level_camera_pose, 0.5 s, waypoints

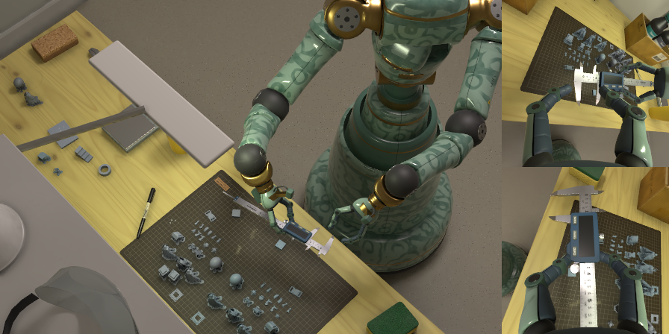R 24 1501 777, 44 74 -51, -50 -27 -82, 24, tips 0 -18 95, 0 17 96. L 130 1468 741, -71 60 -35, -67 -45 59, 28, tips 0 20 96, 0 -20 96. Camera 1629, -3 85 52, 100 4 0
R506875444544574449450473418024t500500500i500500500 L533867435429560465433455559028t500500500i500500500

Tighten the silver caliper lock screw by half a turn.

R506875444544574449450473418010t500529483i500462471 L533867436429561464432456559077t500526501i500472501
